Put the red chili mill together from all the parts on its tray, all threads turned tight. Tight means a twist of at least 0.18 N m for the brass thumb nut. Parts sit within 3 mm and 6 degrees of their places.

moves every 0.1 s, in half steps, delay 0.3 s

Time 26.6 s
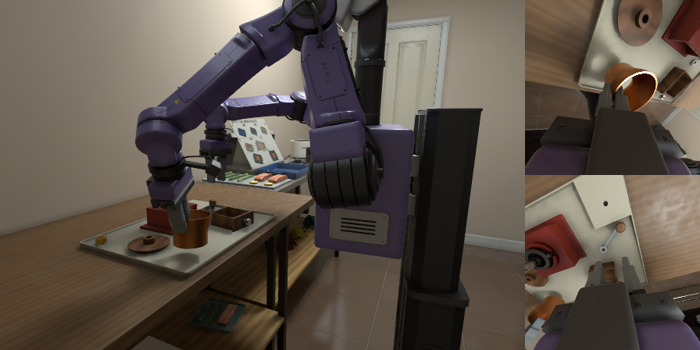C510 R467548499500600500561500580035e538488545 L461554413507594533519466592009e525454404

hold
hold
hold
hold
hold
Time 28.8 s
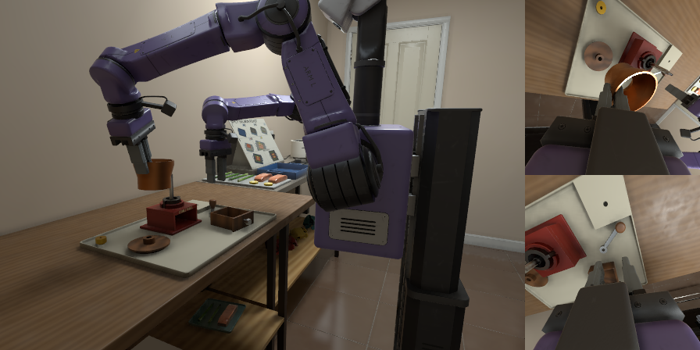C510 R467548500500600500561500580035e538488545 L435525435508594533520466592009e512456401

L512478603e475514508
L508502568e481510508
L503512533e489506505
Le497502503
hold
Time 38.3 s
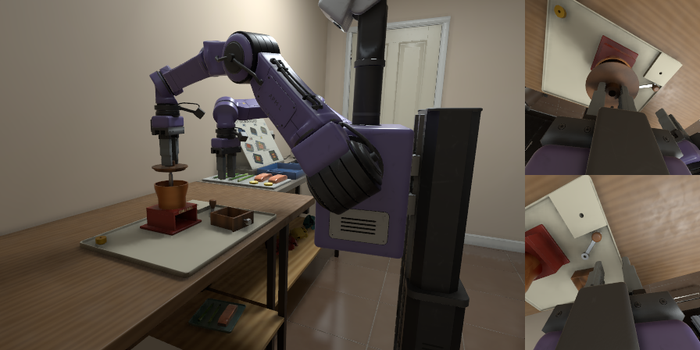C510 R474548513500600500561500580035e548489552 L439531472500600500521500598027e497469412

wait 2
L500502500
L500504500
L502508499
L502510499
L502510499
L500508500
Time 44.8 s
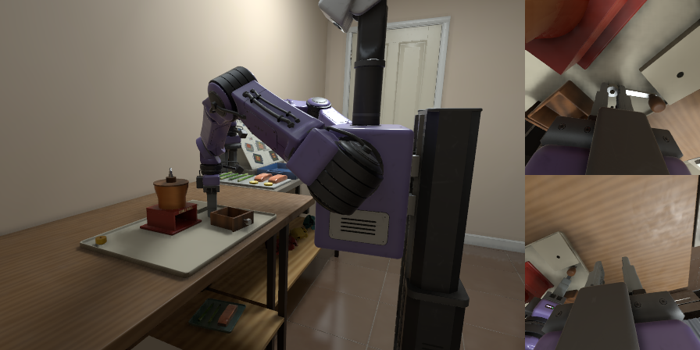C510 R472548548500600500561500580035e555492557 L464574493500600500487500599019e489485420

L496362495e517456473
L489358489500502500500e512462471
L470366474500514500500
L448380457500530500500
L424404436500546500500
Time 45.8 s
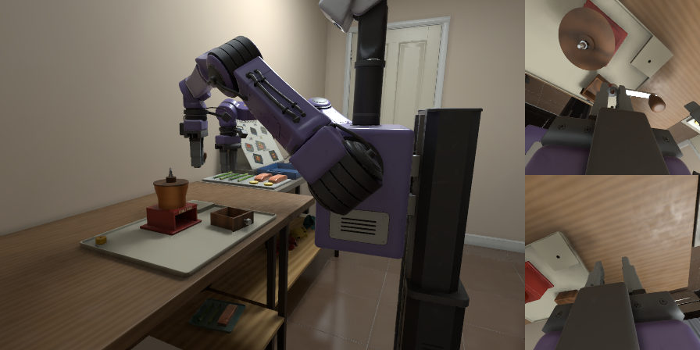C510 R472548548500600500561500580035e555492557 L453532484500600501509500600019e489474408

L481514484
L494510496501504502500
hold
L502500499
hold
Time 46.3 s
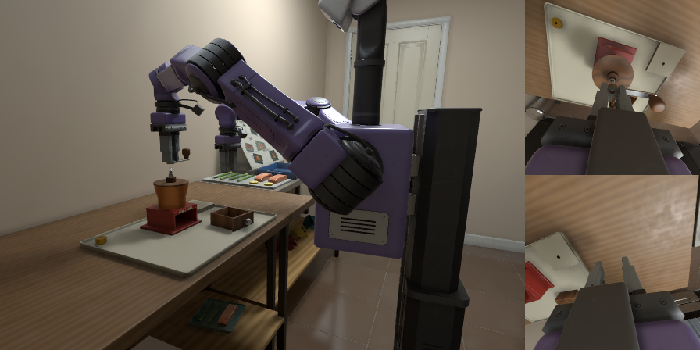C510 R472548548500600500561500580035e555492557 L439529472500600499538501593019e483477401

hold
L500500500
L500504500
L498508501
L500512500
L500514500
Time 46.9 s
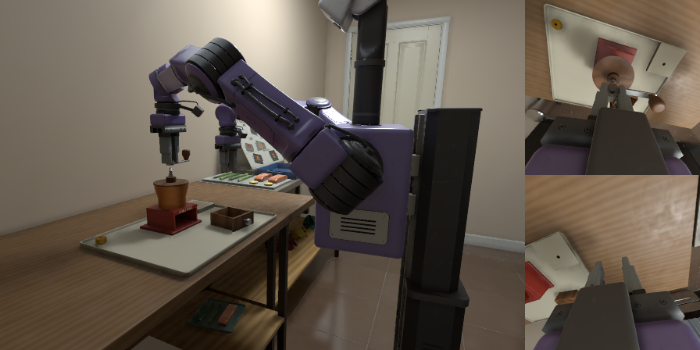C510 R472548548500600500561500580035e555492557 L439529472500600500538500593019e483477400

L500514500
L500514500
L500512500
L500512500
L500512500
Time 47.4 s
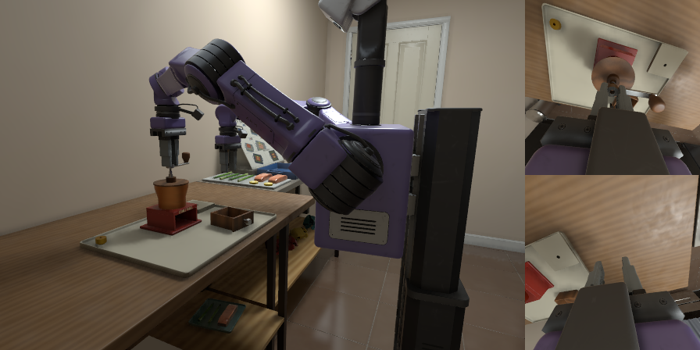C510 R472548548500600500561500580035e555492557 L439532472500600500538501593019e482477400

L502512499
L502514499
L500512500
L500508500
L500504500
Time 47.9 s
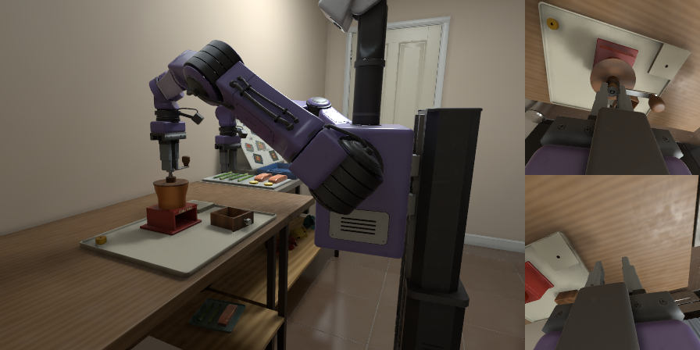C510 R472548548500600500561500580035e555492557 L439535472500600500538500593019e482478400

hold
hold
L500502500500500500514
hold
hold
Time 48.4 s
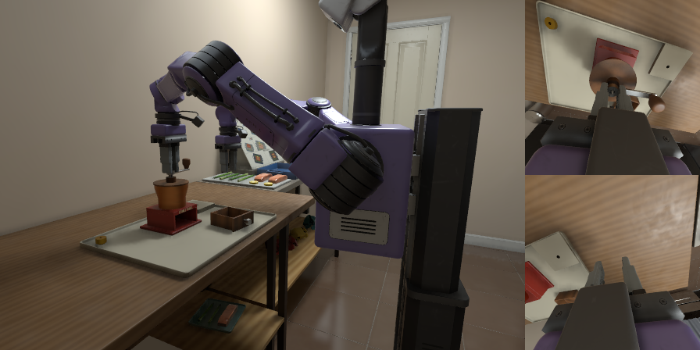C510 R472548548500600500561500580035e555492557 L439536472500600500538500593019e481478400

hold
R499498498500502500500 L500496500
R497496493496518502500 L499476498
R493494483493538503500 L497452497
R489492474486562503500 L485436485500492500500
R486490465481580501500 L468438470500480500500e502496495
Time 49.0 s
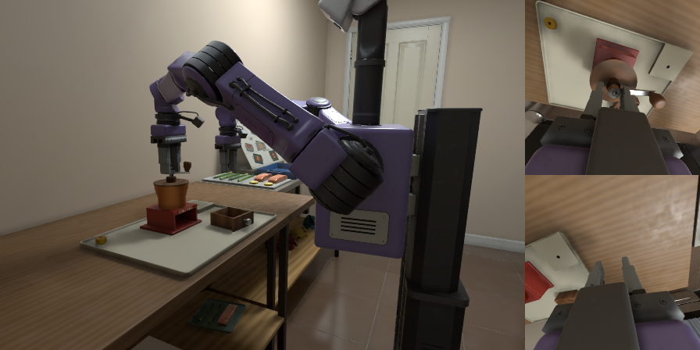C510 R472548548500600500561500579035e555492557 L439536472500600500538500593033e481478400

R482488462478592500500 L449478450500454500500
R481488458475598497500 L436528438500432500500
R480488456474600494500 L427574428500420500500
R481486458473600492500 L422594426500418500500
R481486458471600488500 L422602426500420500500
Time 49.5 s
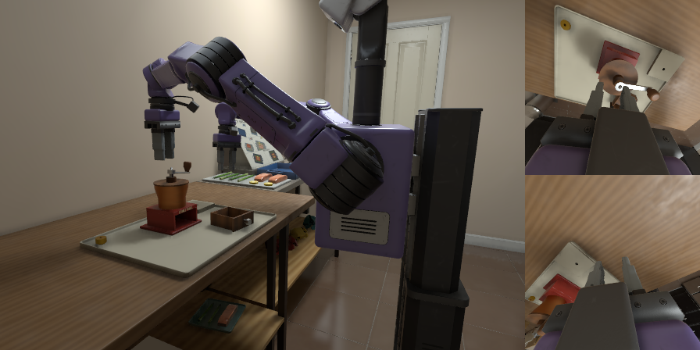C510 R470546542496600491588507546035e555493557 L435526468500600500528500596033e482477399

R481486458471598486500 L421606424500420500500e468538474
R481486458469598482500 L421606424501422502500
R481486458468596481500 L421604424501422502500
R481484458467596477500 L429596432501428502500
R483486457465594473500 L442584442500436500500
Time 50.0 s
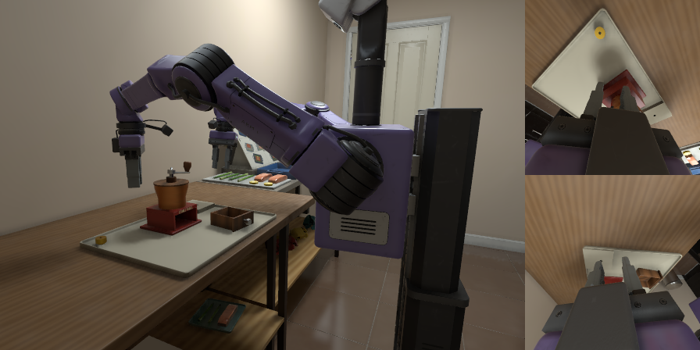C510 R465544534491597476597503474035e554496558 L419544453500600500470500595033e477481394

R483486457463592472500 L460570460500456500500
R483486459461592468500 L475556476
R483484459462590466500 L489538489
R483484459461588462500
R481484458460586460500
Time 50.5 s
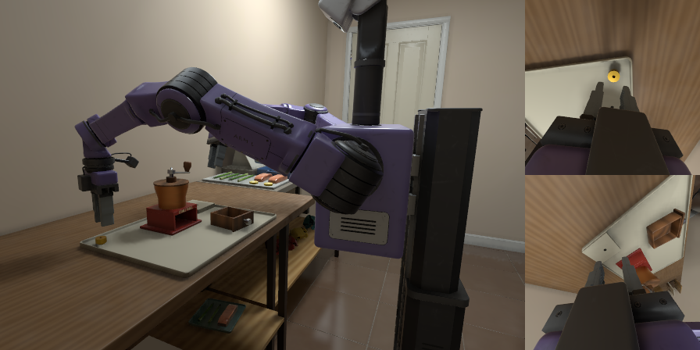C510 R461541525485591461556476421035e552498558 L405564439501600500428501569033e471491392

R481484458458584457500
R481484460458584455500
R481484460456582451500
R483484459455580449500
R483484459455576447500
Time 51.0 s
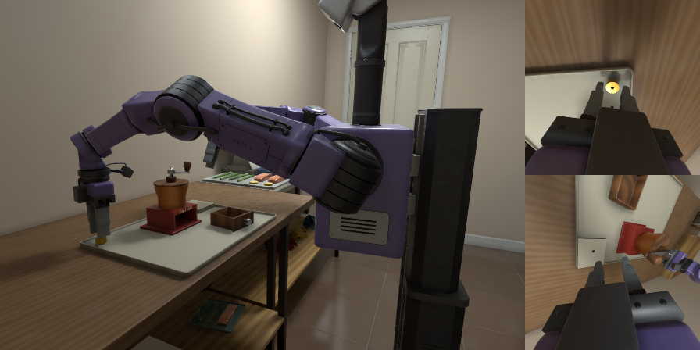C510 R457538516479583448490445417035e551499558 L403569438500600500426500567033e470493392

R483484459454574445500
R481482460453572444500
R481482460452570440500
R481482460451566438500
R483484459451564438500
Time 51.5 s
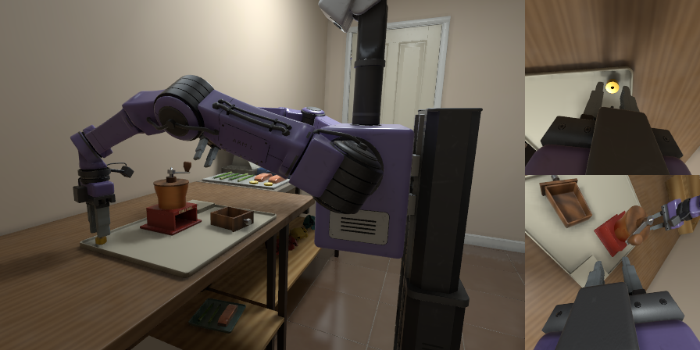C510 R453534507474571435426442466035e550501558 L403569438500600500426500567033e470493392

R484484461453560437500
R486486467458550444500
R489488474464538454500
R493494483477524470500
hold
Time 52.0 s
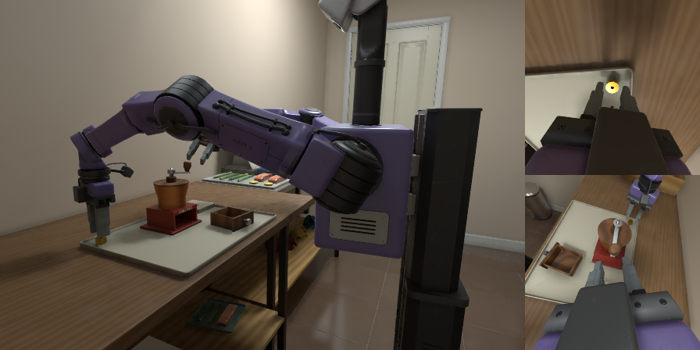C510 R450530498470559425405480522035e548501557 L403569438500600500426500567033e470493392

R499498498
R500498500
hold
L500502500
L500512500
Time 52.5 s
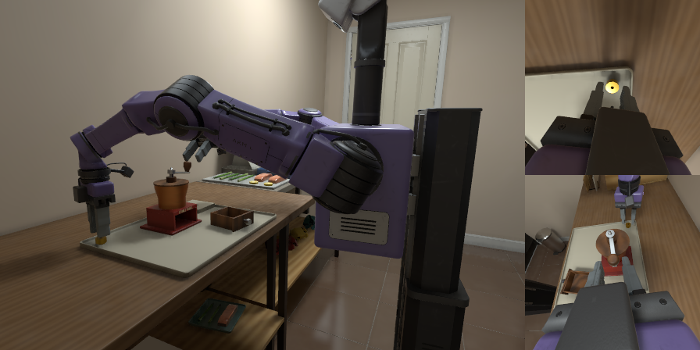C510 R448529495469554422407500537035e547501557 L403569438500600500426500567033e470493392

L500526500
L500532500
L500530500
L500518500
hold
hold
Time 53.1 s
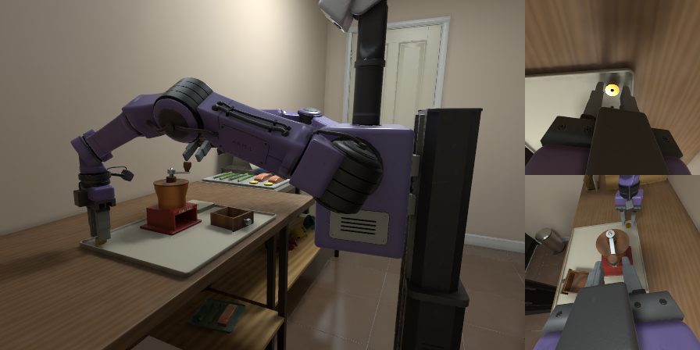C510 R448529495469554422407500537035e547501557 L403572438500600500426500567033e470494392

hold
L500500500500500500467
hold
hold
hold
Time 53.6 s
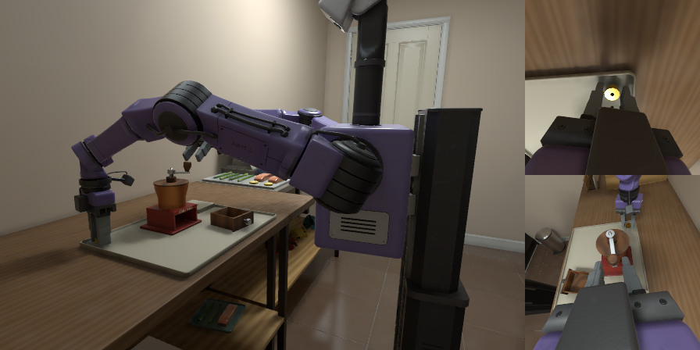C510 R448529495469554422407500537035e547501557 L403575438500600500426500567033e470495393

L500498500
L503480501
L503454503e505482491
L511420511e514466492
L524394521500498500500e522452495
L542386539500492500500e531440507
L558388556500486500500e537438515
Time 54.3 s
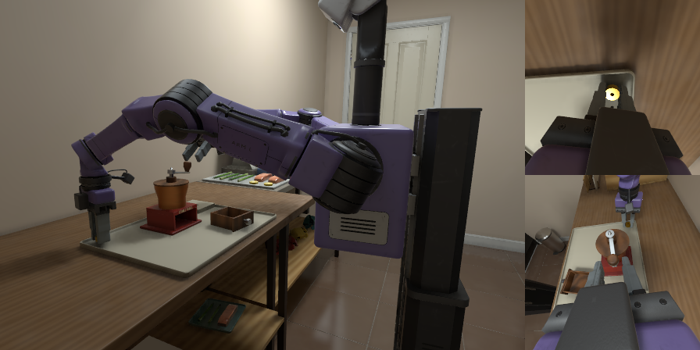C510 R448529495469554422407500537035e547501557 L403572438500600500426500567025e470494392

L571398568500482500500
L579408576500482500500
L582412579499482498500
L585414580499482498500
L585414580499482498500
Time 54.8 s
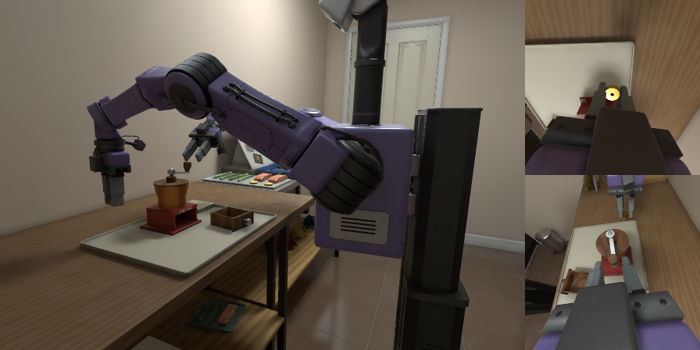C510 R448529495469554422407500537035e547501557 L412550446500600500422500562025e476482394

L582418579500484500500
L577430572500484500500e539480538
L568448565502486499500e531488533
L547482546501490497500
L526512526
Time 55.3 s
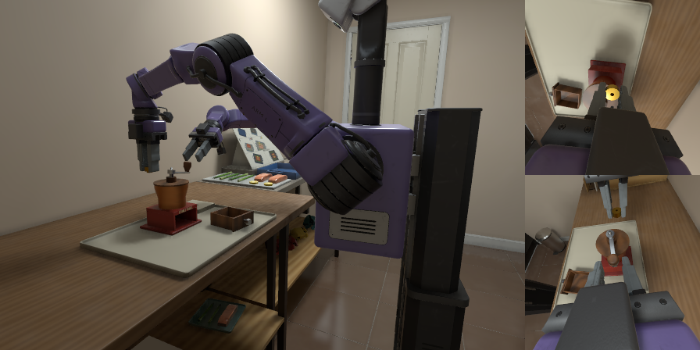C510 R448529495469554422407500537035e547501557 L429532463500600499414500552025e487473402

L510524509
L503518501500500500500
hold
hold
hold
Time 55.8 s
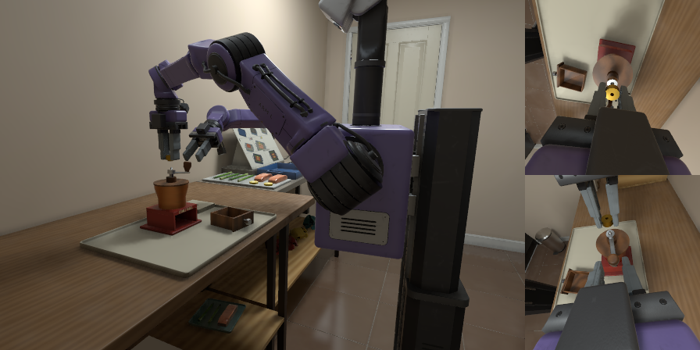C510 R448529495469554422407500537035e547501557 L439528472501600500411501546025e491472407

hold
L500502500
L501504502
L501506502
L501508502
L500508500
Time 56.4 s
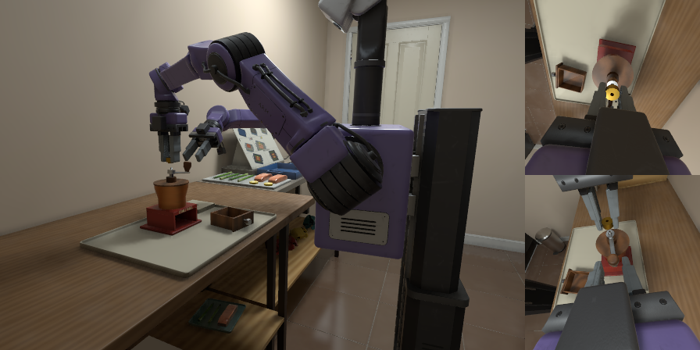C510 R448529495469554422407500537035e547501557 L439529472500600500411500546025e491472407

L500510500
L500510500
L500512500
L500512500
L502512499
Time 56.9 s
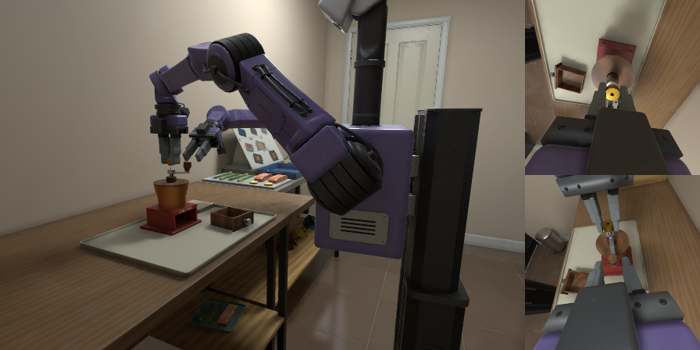C510 R448529495469554422407500537035e547501557 L439530473500600500411500546025e491472407

L502508499
hold
L500502500
hold
hold
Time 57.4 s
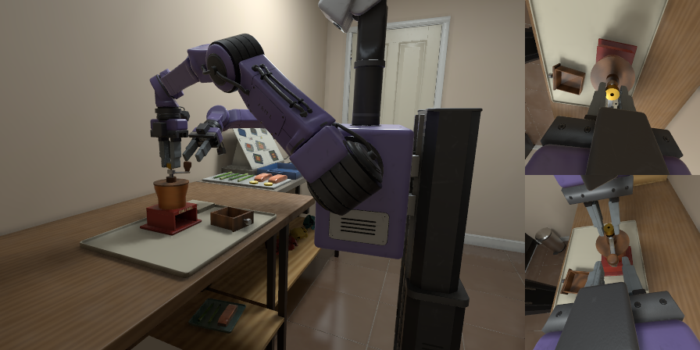C510 R448529495469554422407500537035e547501557 L439533473500600500411500546025e490472407

R493512483 L499502498
R486524467
R481532454 L498502496
R481530454 L498502494500500500500
R487522469
hold
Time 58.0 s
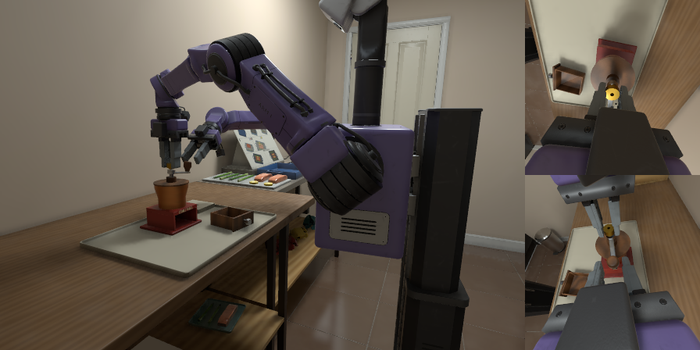C510 R447531492469554422407500537035e546502556 L439533473500600500411500546025e490472407

hold
R500500500
hold
L499502498500508500500
L499502498500548500500
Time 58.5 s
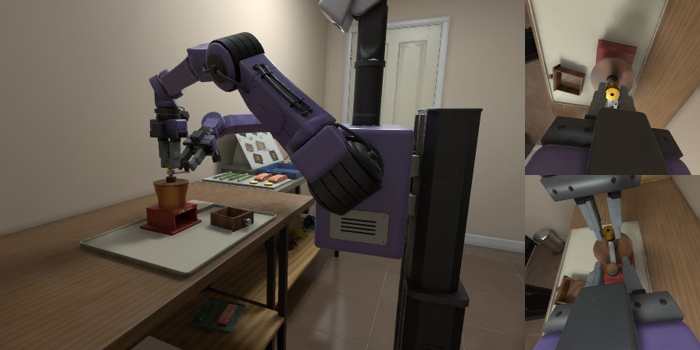C510 R445535487469554422407500537035e542503555 L439533472500600500411500546025e490472406

L500502500500594500500e477510481
L500502500500628500500
L500502500500642500500e465522473
L499502498500646500500
L500502500500648500500
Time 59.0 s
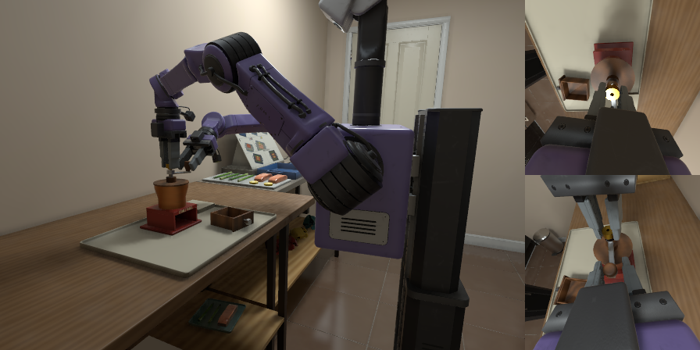C510 R445535487469554422407500537035e542503555 L439533472500600500430500571025e489472405

L500502500500648500500e468530479
L500502500500648500500
L500502500500648500500e466536481
L500502500500648500500
L500502500500646500500e471538486
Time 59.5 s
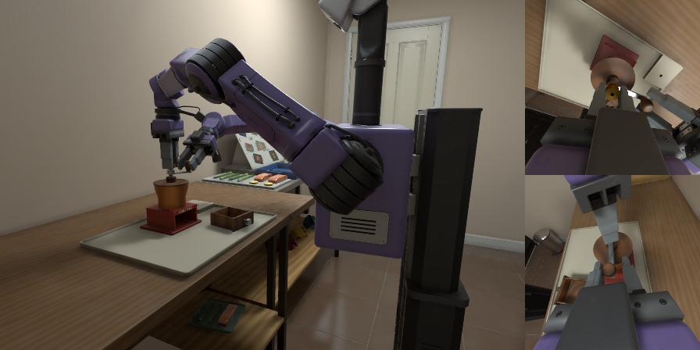C510 R445535487469554422407500537035e542503555 L439533472500600500528500596025e483477400

L500502500500646500500
L500502500500646500500e472542490
L502502499500648500500
L501502497500648500500
L502502499500648500500e479542496
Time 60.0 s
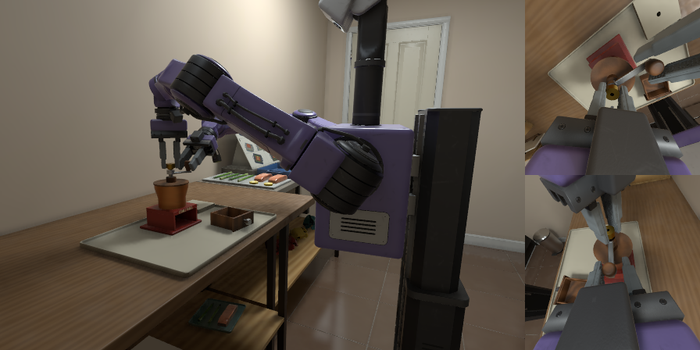C510 R445535487469554422407500537035e542503555 L439533472500600500598500522025e476484397

L500502500500646500500
L500502500499646498500e481548506
L500502500499646498500
L500502500500648500500e484546504
L500502500500648500500
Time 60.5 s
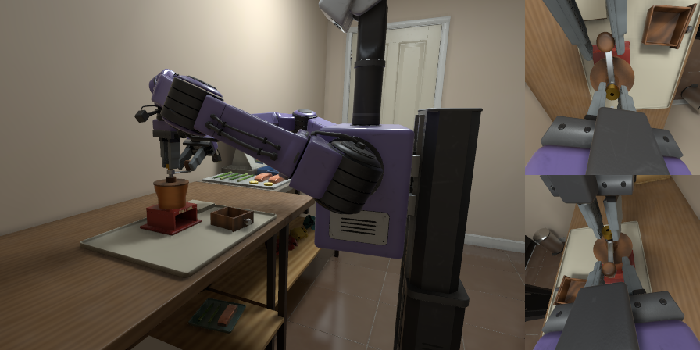C510 R445535487469554422407500537035e542503555 L439533472500600500566500425025e472492396

L500502500500642500500e489546509
L500502500500616500500
L500502500500584500500
L500502500500560500500
L500502500500552500500
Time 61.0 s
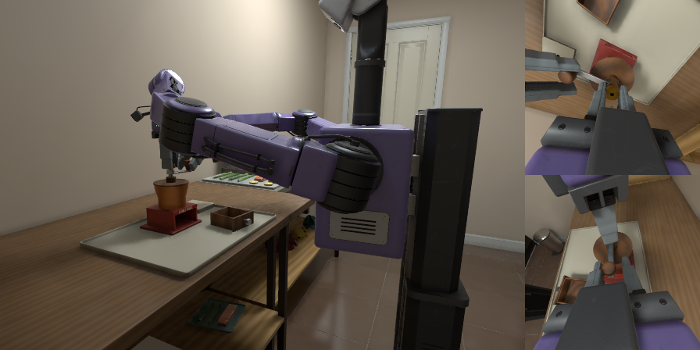C510 R445535487469554422407500537035e542503555 L439533472500600500467500406025e469501397

L500502500500550500500
L500502500500554500500
L500502500500580500500e499506503
L500502500500610500500e500502496
L500502500500634500500
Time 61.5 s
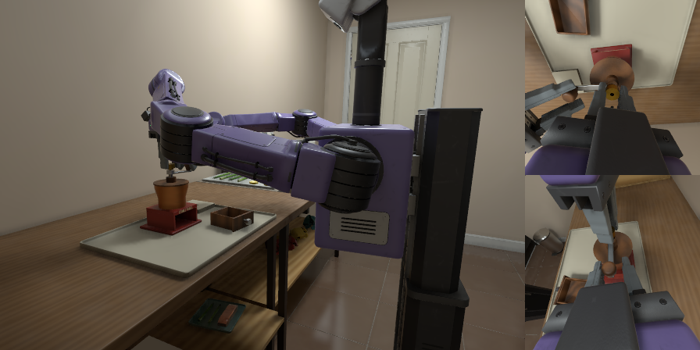C510 R445535487469554422407500537035e542503555 L439533472500600500426500433025e468506398

L500502500500636500500
L500502500500600500500
L500502500500554500500
hold
hold
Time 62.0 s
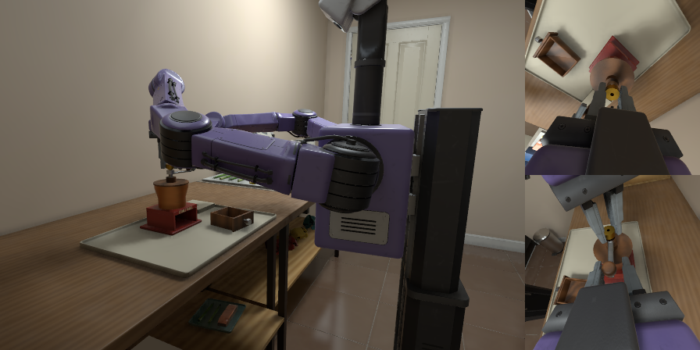C510 R445535487469554422407500537035e542503555 L439533472500600500400500504025e468507399

hold
L500502500500452500510
L501502502500404500500
L500500500500364500500e505458487
L502498499500354500500
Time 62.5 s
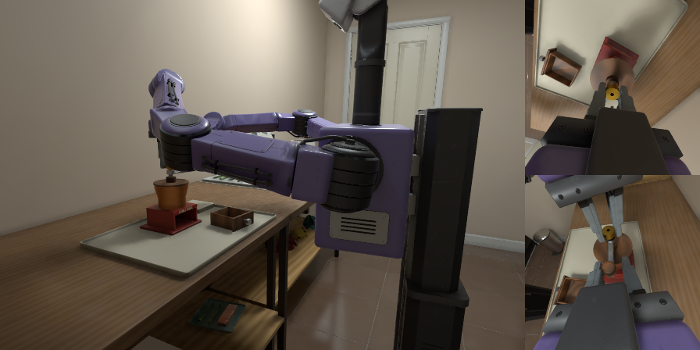C510 R445535487469554422407500537035e542503555 L439533472500600500401500515033e468508399

L502498499500352500500e509460490
L500498500501352502500
L500500500501354502500
L500498500501354502500e512460493
L500500500502354499500
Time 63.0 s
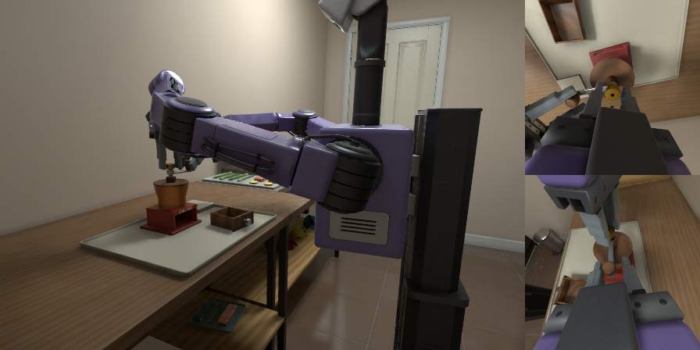C510 R445535487469554422407500537035e542503555 L439533472500600500436500423035e469499397

L500498500502352499500
L500500500500352500500e519462503
L500498500500352500500
L500500500500354500500
L500498500500354500500e524462505
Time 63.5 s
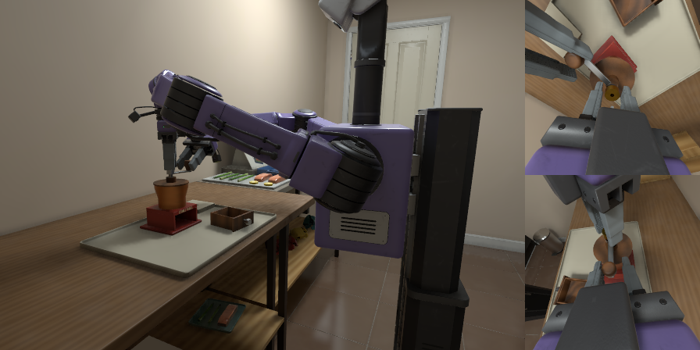C510 R445535487469554422407500537035e542503555 L439533472500600500527500404035e472492396

L500500500500354500500
L501498497500352500500
L499498498500352500500e526466511
L502498499500352500500
L500500500500352500500
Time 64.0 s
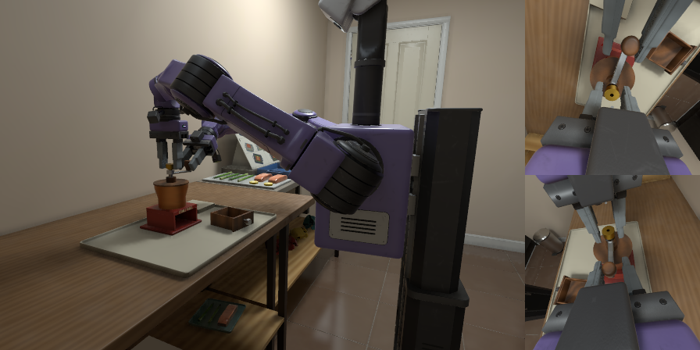C510 R445535487469554422407500537035e542503555 L439533472500600500597500478035e476484397

L500500500500352500500e531472518
L500500500500354500500
L500500500500354500500
L500500500501354502500
L500498500501352502500e532478521
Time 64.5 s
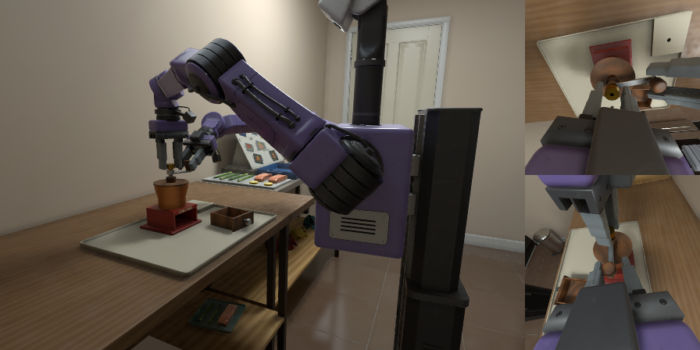C510 R445535487469554422407500537035e542503555 L439533472500600500557500582035e484476401

L500498500501352502500
L500500500502360499500
L500500500500400500500
hold
L500498500500484500500
